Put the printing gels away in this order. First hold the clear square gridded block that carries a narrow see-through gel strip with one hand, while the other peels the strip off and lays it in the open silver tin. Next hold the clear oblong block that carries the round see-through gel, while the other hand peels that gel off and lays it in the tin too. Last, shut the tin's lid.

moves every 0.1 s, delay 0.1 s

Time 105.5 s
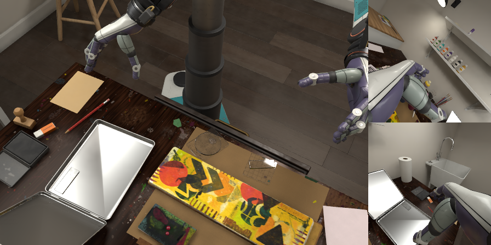C554 R457655397491589455402500518093t515490622i521603619m504605623r487605619l472601598e477660482 L561630351408507462461496592093t515510622i521397619m504395623r487394619l472398598e618639470

hold
Lm500501500
Li498500500m500515501r500508502l500502501
Li496500500m500539494r500536501l501519507
Li495500500m501558477r501558485l504543503
Lm502552466r503561465l509561482
Lm502531470r504540462l509549468
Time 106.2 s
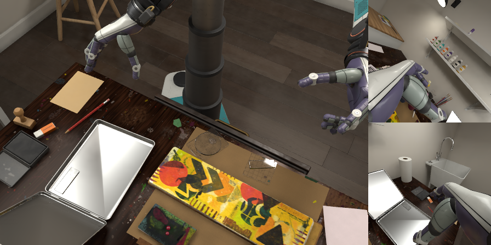C554 R457655397491589455402500518093t515490622i521603619m504605623r487605619l472601598e477660482 L561630351408507462461496592080t515510622i518397619m504433618r487428621l473418605e618639470

Li499500500r503517471
Lm501503493l503508483
hold
Rm500499500 Lr500501498
Ri498500500m500485501r500493502l500498501 Lr500501498l501500499
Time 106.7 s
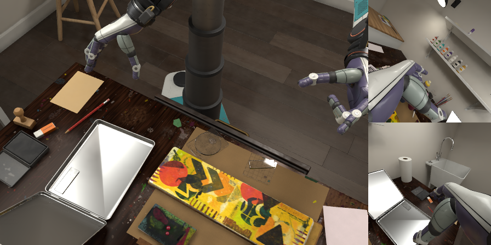C554 R457656397491589455402500518093t515490622i521603619m504605623r487605619l472601598e477660482 L561630351408507462461496592065t515510622i516397619m506464587r491468580l481467572e618639470

Ri496500500m500461494r500464501l501481507 Ll501500499
Ri495500500m501442477r501442485l504457503 Lr500500499
Rm502448466r503438464l509439482
Rm502469470r504460461l509451468
Ri499500500r503483471
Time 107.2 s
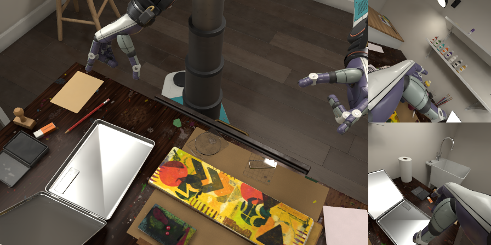C554 R457656397491589455402500518068t515490622i516603619m505543598r490540599l477548596e477660482 L561630351408507462461496592065t515510622i516397619m506464587r491469578l482468571e618639470

Rm501497493l503492483
Rl502498494
R502502501497498500500t500501500i500499500e492499508 L500502501500501499500
R506507503494496501500i500499500r500500498l501500498e479498520 L500507501500502497500
R509514505489492501500l501500499e471493537 L499513502500504495500t500499500
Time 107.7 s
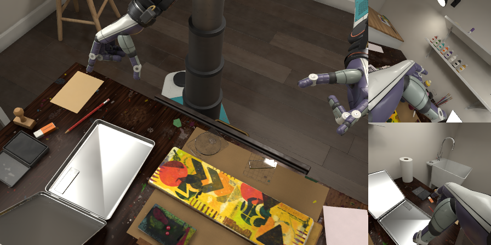C554 R458656398492588452401500517064t515491622i516603619m506537587r491532579l481532572e476660484 L561631351408509462462496592065t515510622i516397619m507464587r491469578l482468571e618638470

R513520505483487500500t500506502i500495502m500499499r500499498l501500498e462486551 L499518503500506493500
R516524504480483499500t500506501l501500499e441479548 L500523504500508490500t500496501i500503501r500500499
R517526503480481499500r500500499e426473534 L499528505499509488500t500499500i500501500
R517528501481479498500t500502499m500500501r500501500l500500501e434471524 L498532505499510487500t500498501i500502501
R517528499482478498500t500498499e450474517 L498534505500511486500t500501499i500498499
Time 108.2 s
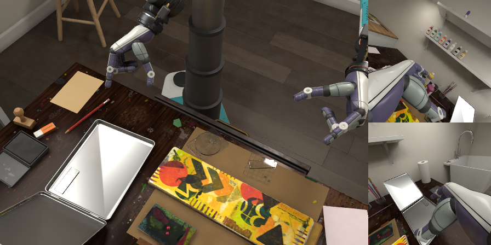C554 R466668398509568427401500488055t515497623i516598620m506536586r492531577l482532570e449651505 L560644354406524475475502597061t515508622i516399619m507464587r491469578l482468571e620636468

R518527498482477498500t500499499i500498500 L500534505500511486500t500499500i500499500
R518526496483476498500t500502499 L499534505500511486500t500494501i500505502m500501498r500500499l501500499
R518526493484475499500t500504500i499497501r500499500l501500500 L497535505499511486500t500499500i500501500m499500500r499500500l501500500
R519525490485475500500t500502500i499496501 L498535505499511486500t500497500i500502501r499500500
R521524488486474501500t500505501i500492502m500500499r500499499l501500499 L498534505500511486500t500502499i500499500m500500501r500500501
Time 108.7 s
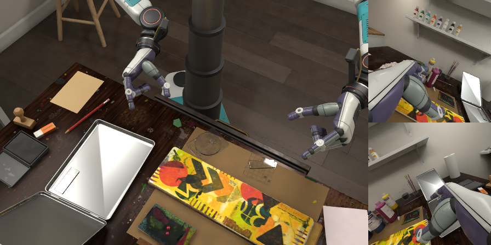C554 R477682396545542421415493448052t515498622i515595621m506536587r492532578l482532571e429641507 L560664357413548494497507600057t515505623i516400620m506464586r491469578l482468570e616638465

R523524486488474502500t500501500i500498501r499500500l501500500 L499534505500511485500
R525523482490473503500t500504500i500498500m500501500 L497535505500511485500t500501500
R528520479491473505500t500503500i500500499 L497535504500511486500r500500499
R532518476493473506500t500504499i500497495 L498535505499511486500t500497501i500503501
R537516474496472508500t500504496i500497494 L498534505499511486500t500492501i500508502m500501497r500501496l501500498
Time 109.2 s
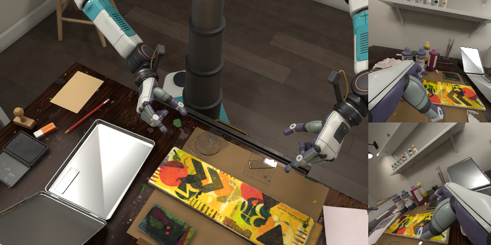C554 R491693389574532441446477419046t515502622i515590622m506536587r491531578l482532570e421643486 L559682360427568509518506598059t515506622i516400620m506464587r491469579l482468570e612638458

R540513472500473511500t500504495i500496492r500500499 L498533506500510486500t499500500i500501500m500499500r500500499l500499500e493497487
R544509470504475514500t500504493i500496494 L497530505500509487500t500496500i500504501m500500499r500500499l501500500e493497487
R544506472507480515500t500503494i500495493 L498524504500507490500t500503499i500496499m500499501r500500501l500499502
R541502477508486515500t499504494i500496494 L498517503499505493500m500500501l500500501
R539499482508488515500t500506492i500497494 L499513503499504494500
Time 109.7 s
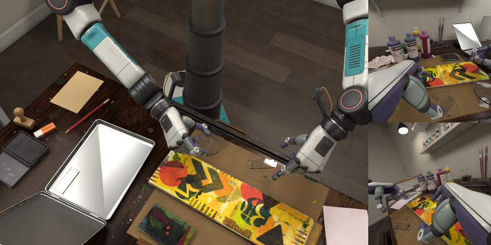C554 R516701374584551483496475403035t515509614i515582611m506537587r491531578l482532570e424645456 L559701363449583521536500593053t515502623i516404621m506464586r491469578l482468570e607637451

R538497488508491516500t501506493i501496495e568534525 L499509503500503496500
R534500491509497518500t501505495i501497497e577530524 L499505502500502497500
R531504493511501519500t500501500i500498499e566518509 L500504501500502498500
R531504496509503519500t500508499i501491498m500499497r501499497l501500498e551509497 L501503500
R528503500506504518500t500503499i500498500m500499500r501500500l500501501e540504494
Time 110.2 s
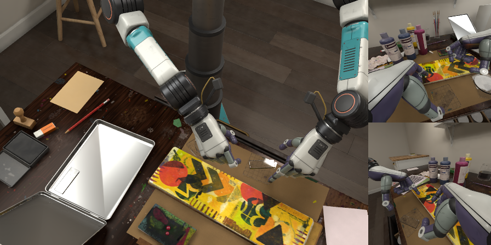C554 R535702370565576502509494401026t516516607i516578605m506537587r491531578l482532570e456659463 L558705364455586523541498591056t515504622i516401620m506464587r491469578l481468570e605637450

R520502502503505514500i500498499m500499500r500500499l500500501e527502496 L500499500
R511501502501504509500t501500499i500502501m500500501r500500501l500501502e515501498
R504500502500502505500
hold
hold
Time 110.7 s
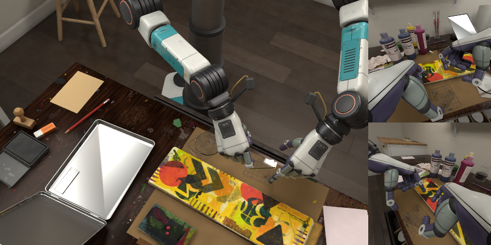C554 R542704370550587501503500400020t517521606i517575605m507536586r492531578l482532571e469660461 L558705364455586523541498591056t515504622i516401620m506464587r491469578l481468570e605637449

hold
hold
hold
R499500501
hold
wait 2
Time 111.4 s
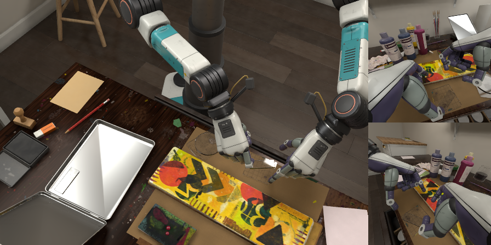C554 R541704370550587501503500400020t517521605i517575606m507536586r492531579l482533571e469660462 L558705364455586523541498591056t515504622i516401620m506464587r491469578l481468570e605637449

R503505501e496499495 L498509503
R507512503e494498492 L496519506
R509516504e495498491 L495525508500501499500
R510517504e497499491 L495526508
R510519503500499500500e499499490 L497524505
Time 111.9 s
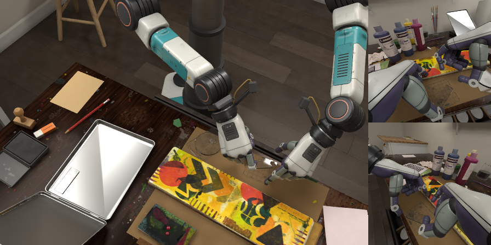C554 R545709372550587502503500400020t517521605i517575606m507536586r492531579l482533571e467659459 L557714367456587523542497591056t515504622i516401620m506464587r491469578l481468570e601639450

R509518503e501498491 L498520502
R507514502e503499495 L499516500
R504510502e504500498 L500514500
R503504502 L500508500
Li499500500
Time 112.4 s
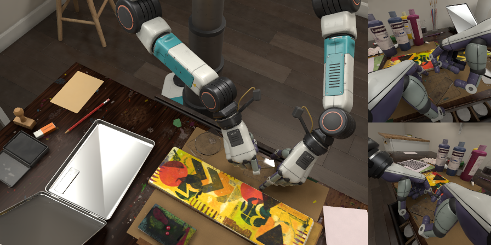C554 R548717373550587502504500400020t517521605i517575606m507536586r492531579l482533571e468659455 L556723367455587523542498591057t516505622i517402620m506464587r491469578l481468570e593641446

R501500500 L500504502i498500500
Lt498499500
hold
Lt497499500i497500500
R500500499
hold
R500500499 Li497500500
Lt497498500
hold
Li496500500
R500501499 L501502501501501500500t496498500
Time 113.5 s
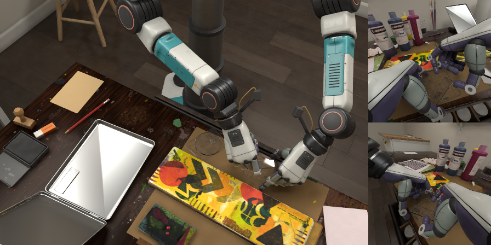C554 R549717373550587502504500400020t517521605i517575606m507536586r492531579l482533571e469659455 L556723367456587523542498591057t516505622i516402620m506464587r491469578l481468570e593641446

R500505499 L500499501501502500500
R501507500 L500498501501502499500t499496500i500504501
R501508501 L501499501500501499500t500495500i501505501
R501508501 Lt501495500
R501507500 Lt501495500i501502501
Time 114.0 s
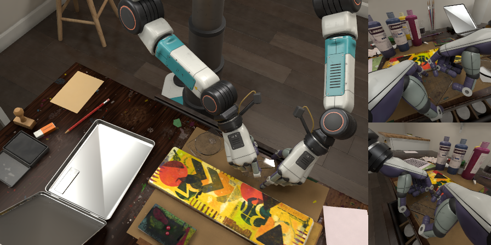C554 R549721373550587502504500400020t517521605i517575606m507536586r492531579l482533571e470659455 L556722367457587524545497589051t514500622i515404621m506464587r491469578l481468570e593640446

R500507500 Lt501500500i501498500
R500506500 Li500499500
R500504501 L499499500i500502500
Li500504501
hold
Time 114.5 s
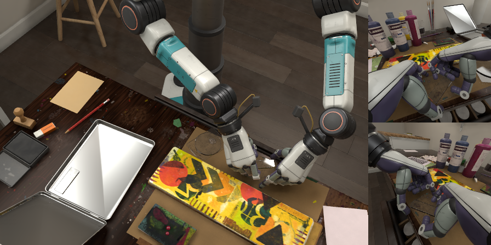C554 R549723372550587502504500400020t517521605i517575605m507536586r492531579l482533571e471659454 L556722368457587524545497589051t515501622i515405621m506464587r491469578l481468570e593640446

Rt500502499i500498500 Li499500500
Rt500505499i500495500 Li500503500
Li500504501
Rt500504499i500495500 Li500503501
Ri500495500 Li499500500
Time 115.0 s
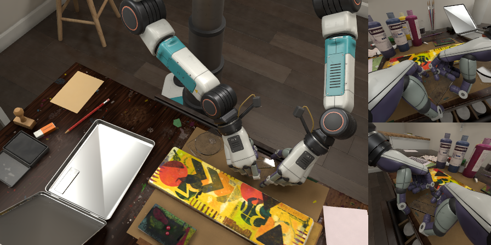C554 R549724372550587502504500400014t517525605i517571605m507536586r492531579l482533571e471659454 L556722367457587524545497589050t516501622i516408622m506464587r491469578l481468570e593640446

Ri501495500 Li500502500
Rt501502500i501495500 Li500505501
Rt501503500i501495499 Li500503501
Rt500504500i500495499 Li500501500
Rt500499500i500498500 Lt500496500i500501500
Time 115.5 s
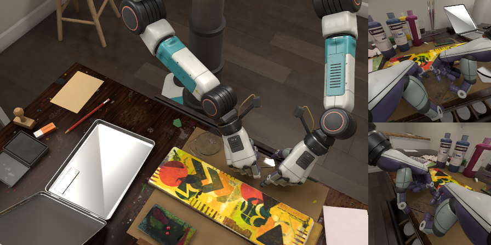C554 R549724373550587502504500400007t518527604i518564605m507536586r492531579l482533571e471659454 L556722367456587524545498589049t516501622i515410622m506464587r491469578l481468570e594640446

Rt500502499i500497499r500500498l501500499 Lt500489501i500507501m500501497r500501497l501500498
Rt500505498i501494497m500499496r500499496l501499496 Lt500483500i500513501m500502496r500501496l502501496
Rt501509497i502492496m500498496l502499496 Lt500483500i500514501m500502496r500501496
R500499500500501501500m500498496r500499496l502499496 Lm500502496r500501496l502500496
R500498499500501503500m500498496r500499496l502499496 Lm500502496r500501496l502500496
R501497499500500505500t500507496m500498496r500499496l501499496 Lm500501496r500501496
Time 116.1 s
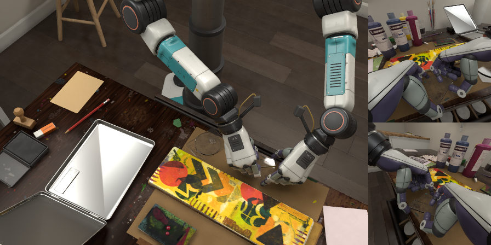C554 R549723373549587502504500400004t518528605i519561604m507534582r492530575l483531566e471659455 L556722367456587524545498589046t516500622i515412622m506466582r492470574l483469565e594640446

R500495499500500508500m500499496r500499496l501499496 Lm500501496r500501496l501501496
R499493500500500510500i501493496m500499496r500499496l501499496 Lm501501496r500501496l500501496
R498491500499500509500m500499496r500499496e499499495 Lm501501496r500501496
R493485499m500499496r500499496l500500497e482498489 Lm500501496r500501496l500500497
R487480499500500499500t500504497m500499496r500499496e469497487 Lm500501496r500501496
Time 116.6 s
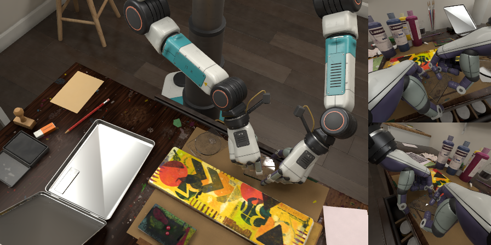C554 R548720373536593501504500400002t518531604i519563605m507532576r492529569l484530560e473659454 L557722368456587524545498589044t516499622i515413622m507468576r492472569l483470559e594640446

R486481499501500496500e472497492
R490485500501499496500t499504497m500500497r500500496l500501499 Lm500500497r500500497l500499499
R495492500
hold
Ri501491495m500501498r500501498 Lm500499498r500499498
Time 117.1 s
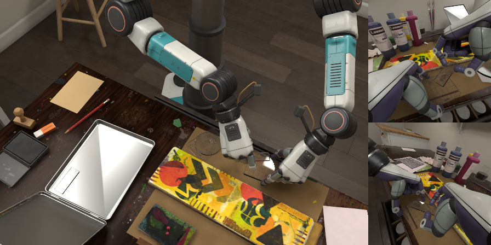C554 R543712372540592502504500400001t518531605i519563605m507532572r492528565l483531557e462658451 L557722367456587524545498589044t516500622i515413622m507468571r492472565l483469556e594640446

hold
R498499500500501500500 Lt500488500i500508501m500500499
R489495498500502500500 Lt500496500i500503500m500500501r500501500
R478490497500503499500 Lt500501500i500499500r500501501
R464486495500506499500
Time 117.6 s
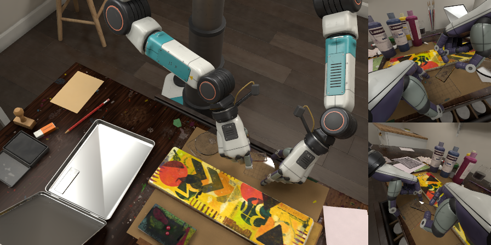C554 R541712372540592501503500400002t518531605i519563605m507532570r492529564l483531557e461658452 L557722367456587524545498589044t516500622i515413623m507468570r492472564l483469556e594640446

R453484494500508499500 L499500500t500501500i500499500
R448485493499508498500e464493510 Lt500501500i500499500
R446489492499509498500e464491509 L500498500t500503500i500497499
R445494492500509499500 L501489499t500507500i500492498m500500505r500500503l500501504
R445497493500509499500 L502479499500499500500t499508500i500489498m500498509r499499506l500500504
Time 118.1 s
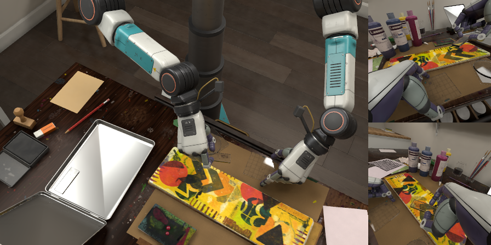C554 R513704368542590494487499401002t518531605i519563605m507533570r492529564l483531557e444655457 L556721367457587524545497589049t516503622i516410622m507468571r492472566l483469557e594640446

R444501493500510499500 L500473505500493501500t499505500i500492498m500498509l499500509
R443504492500510499500 L494472511500487501500t500501500i500497499m500497509r499497507l500500505
R444506492499510499500 L487481517500483501500t500498500m499498508l500500506
R444507493499509498500e477488508 L481491522500480502500r500498505l500500505
R444507493500509498500e477487506 L477498523500478503500t500497500m500499503
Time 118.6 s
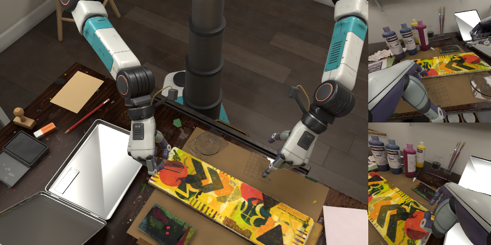C554 R486705363542590487471500404002t518531605i519563605m507533570r492529564l483531557e429649463 L554710371453587516529498596060t515508622i516401620m507465583r491470574l483469565e608641459

R443507492500510499500e481489505 L476500522500478504500t500499500i500497499r500499502l500498504
R444508492499510499500e485490504 L477500522500478503500t500497500i500499500m500499501
R445508493499510499500e487490502 L478501522499478502500
R451513493499508499500 L479502522499478502500
R460520494500506500500 L479502522500478502500t500499500
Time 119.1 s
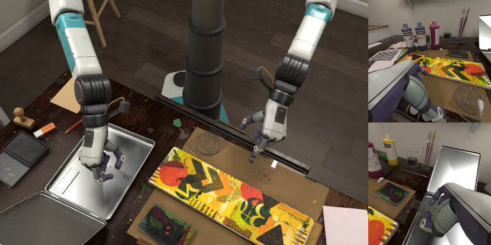C554 R452710358542588477453500412002t518531605i519563605m507533570r492529564l483531557e419643465 L540709383446584492484499599057t515504622i515400620m506464587r491468578l482468570e600653482

R475526496500504500500 L479503522500477501500t500494501i500505502m500501498r500501498l500500499e439517546
R487529498 L479503523500477501500t500501500i500501500m500501500r500500499l500500501e442509540
R495524500t498503498i501491494r499500498 L481503521501480501500m500500501e450503532
R499516500t499502499i501493496r500500499 L483502517500483501500m500499501e458499524
R501509500t500501499i501498499 L488502512500488501500e472498515
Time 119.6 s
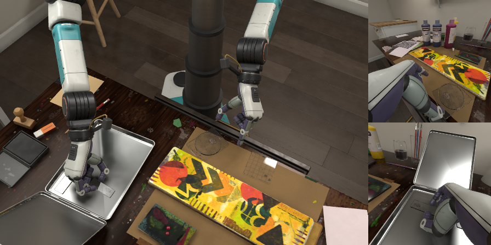C554 R442723357542588475449500414002t518530605i518562605m507533570r492529564l483531557e421644461 L530710394450582472447498585056t515504622i516402620m506464587r491468578l482468570e571660505

R500503500t500500499i500501501r501500500 L493501507500493500500e485499508
R500501500t500499499 L497500503e494500502
R500501500i499502501 L498500501500499500500
Rt500498500r499500500
Rt500497500i500505501
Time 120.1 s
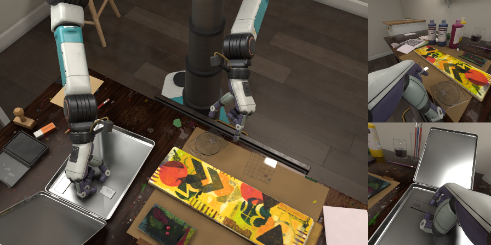C554 R442725356541588475449500414003t518529605i519563605m507533570r493529565l483531557e422645461 L527710397453582467439498579057t515505622i516401620m506463587r491468578l482468570e563659509

R500501501t500494501i499511501m500500505r499500503l500500503
Rt499495501i498513501m500501510r499499505l499500505
Rt499497500i498507500m500501511r499501509l499501509
Rt499499499m500503510l500501506
R500494500m500503508r500502505
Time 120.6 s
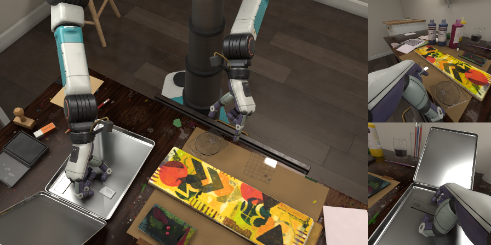C554 R442725357541588475449500414015t517523605i517574605m507533580r492529572l482531564e422645461 L527710397453582467439498580057t515505622i516401620m506463587r491468578l482468570e562659509

R500484500i500499500r500502504l500501502
R504473502500498500500t500497501i500502500r500501503l500501502
R510465505500495500500t499493502i499505500r500501503l500501505
R521465508500489500500t498490505i498509505
R535474512500482499500t498488510i498510511
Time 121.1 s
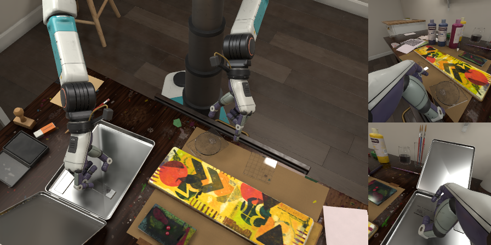C554 R445712358542588478453500412023t517519606i516577606m507536586r492531578l482533569e417641464 L527710397453582467439498580057t515505622i516401620m506463587r491468578l482468570e562659509

R544483516500478499500t499488513i499511514
R546487518500477499500t498490512i500511511l500500501
R547489518500476499500t499490507i501510505
R547489518500476499500t501490503i501509500
R547490518501476499500t502490501i501507498
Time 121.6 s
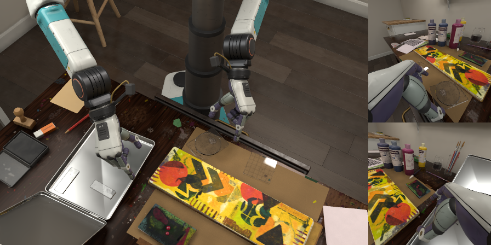C554 R467705366548588494489500401047t514503621i515594621m507536586r492531579l482533570e407631458 L527710396453582467439498580057t515505622i516401620m506463587r491468578l482468570e562659509

R547493519501476499500 L500499501
R547497517500476499500t500496500e503487465
R548501516500476499500t499499500e509491463
R546505516500477499500
R545508517500477499500
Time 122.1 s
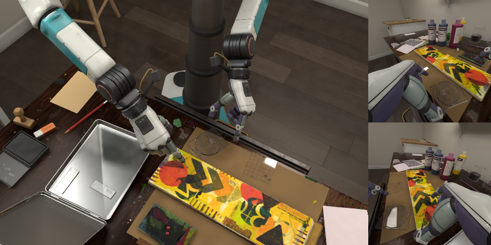C554 R495702378546587518537500407060t515493622i516600619m507536586r492531579l482533570e407624441 L527710397453582467439498579057t515505622i516401620m506463587r491468578l482468570e562659509

R539509514500481499500
R528507509500486499500
R516505506500492500500
R506502502500497500500
hold
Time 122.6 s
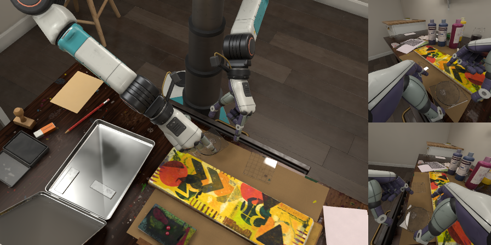C554 R510707385540587530560500420060t515493622i516600619m507536586r492531579l482533570e417626428 L527710397453582467439498580057t515505622i516401620m506463587r491468578l482468570e562659509

R500499500
hold
hold
hold
hold
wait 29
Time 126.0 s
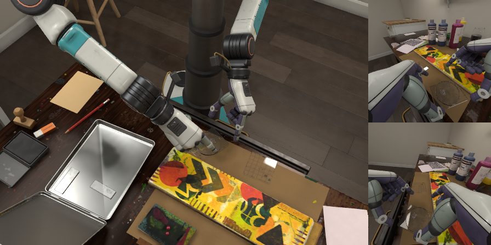C554 R510706385540586530560500420060t515493622i516600619m507536586r492531579l482533570e417626428 L527710397453582467439498580057t515505622i516401620m506463587r491468578l482468570e562659509

hold
hold
hold
hold
L500500500
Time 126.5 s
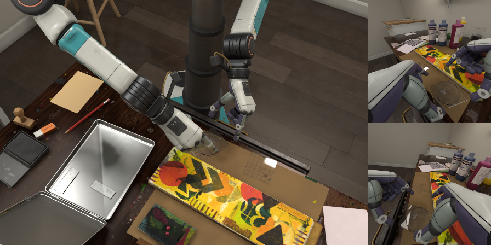C554 R511706385540586530560500420060t515493622i516600619m507536586r492531579l482532570e417626428 L527710397453582467439498579057t515505622i516401620m506463587r491468578l482468570e562659509

hold
hold
hold
hold
L500500500
hold
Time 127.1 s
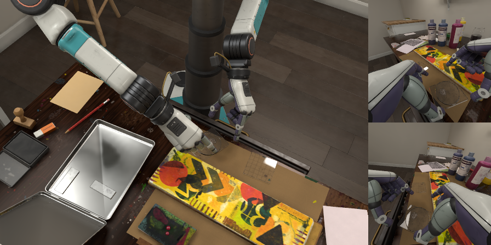C554 R510707384540586530560500420060t515493622i516600619m507536586r492531579l482533570e417626428 L527710397453582467440498580057t515505622i516401620m506463587r491468578l482468570e563659509

hold
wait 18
R503503502 L496508498e504501493
R505508505 L492516497500501500500e507502487
R506512507 L493519497e508503486
R507514508 L495519499e507502488
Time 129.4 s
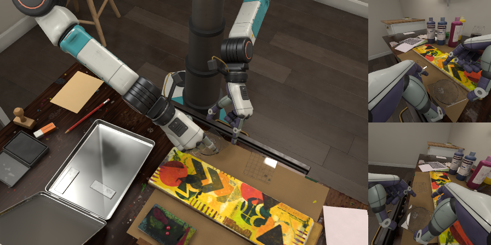C554 R511708385540586530560500420060t515493622i516600619m507536586r492531579l482532570e418627429 L525714396453582467440498580057t515505622i516401620m506463587r491468578l482468570e564660507

R507515507 L498517499e503501491
R506514505 L500513499i500502501e499500495
R504513504 L500507500t500496500i500504501e498500497
R503512503 L500502500i500504501e499500499
R502510501 Li500504501e499501500
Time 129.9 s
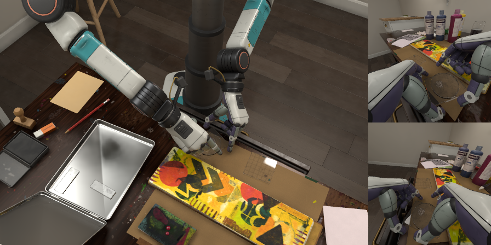C554 R514716389540586530560500420060t515493622i516600619m507536586r492531579l482532570e422631429 L524722395453582467440498580057t515505622i516403621m506463587r491468578l482468570e565660503

R500509500 Lt499495500
R499508500 Lt499495500i500503501
R499507501 Lt499495500i500504501
R500504500 Lt499495500i500504501
Lt498495500i499505501
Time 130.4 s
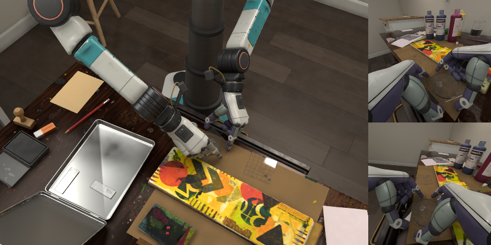C554 R515721389540586530560500420060t515493622i516600619m507536586r492531579l482533570e424633429 L524722395453582467440497580050t516500622i516408622m506463587r491468578l482468570e565660503

Lt498495500i499505501
Rt500501500i499493501 Lt499497500i500503500
Rt500504500i499485495 Lt499491500i500508501m500501498r500501497l501500499
Lt500485500i501514501m500502496r500501496l501501496
Rt500504500i500491494 Lt500484500i501516501m500502496l502501496
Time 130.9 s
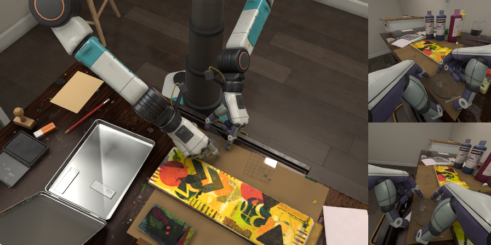C554 R515721389540586530560500420053t515496622i515591618m507536586r492531579l482533570e425633429 L524722395453582467440497580045t516498622i515411622m506464586r491468577l482468569e565660503

Rt500504500i501499503 Lt500482500i501516501m500502496r500501496l502501496
Rt500505500 Li500515501m500502496r500501496l502500496
Rt499505500i500500504 Lm501501496r500501496l501501496
Rt499505500i500499501 Lm501501496r500501496l501501496
Ri500494500r500500499 Lm500501496r500501496l500501496
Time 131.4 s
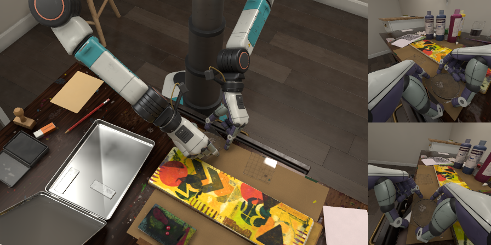C554 R515721389540586530560500420048t515500622i515590619m507536586r492531579l482532570e425633429 L524722395453582467440497580043t517498622i516413623m507466579r492470572l484470562e565660503

Rt500509501i501488500m500499497r500499496l501499498 Lm500501496r500501496
Rt500515500i501483499m500498496l501499496 Lm500501496r500501496
Rt500516500m500498496r500499496l502499496 Lm500501496r500501496l500499499
Rt500517500i501485498m500498496r500499496l502499496
R500499502498500500500m500498496r500499496l501499496 Lm500500497r500500496l501499499
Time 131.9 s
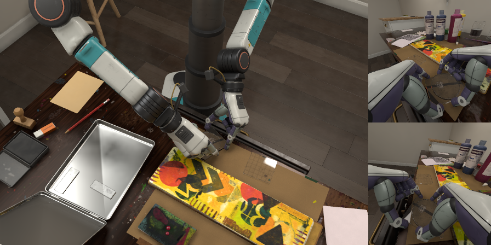C554 R515721389540586530560500420044t515501622i515587619m507534582r492530575l483531566e425633429 L524722395453582467440497580043t517499622i516413623m507468573r492472567l483470558e565660503

R500499501497500498500m500499496r500499496l501499496
R499498501496500496500m500499496r500499496l501499496
R498497500494501496500m500499496r500499496l501500496 Lm500500498r500500497
R498494500494501495500i501488499m500499496r500499496e494505514
R496490498494500495500m500499496r500499496e492505517
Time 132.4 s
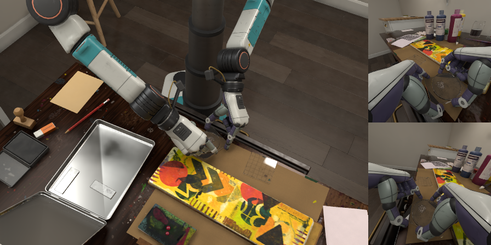C554 R515721389544586525560493420042t516502622i515585618m507532577r492529570l484530561e423633430 L524722395453582467440497580043t517499622i516414623m507468571r492472565l483469557e565660503

R493483495497499498500m500500496r500499496l500501498e489489498
R491478492501499501500e487474481
R492480492503500502500e490477484
R494486495m500501498r500501497
R497492498501500501500
